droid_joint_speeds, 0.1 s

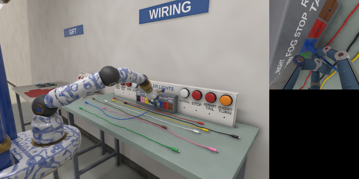R joints 55 63 66 77 -79 39 -147, 739 -218 61, 63 -10 -77, -76 11 -64, 18, tips 0 26 111, 9 9 145, -8 9 144. Torso joints 501. Base. Camera -256 -800 426, 76 61 -22, 62 -78 -1

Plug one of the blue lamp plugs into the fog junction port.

[0.00, 0.00, 0.00, 0.00, 0.00, 0.00, 0.00, 0.98, 0.000, 0.000, 0.000, 0.000, 0.000, 0.000, 0.000, 0.000, 0.000, 0.000, 0.000, 0.000, 0.00]
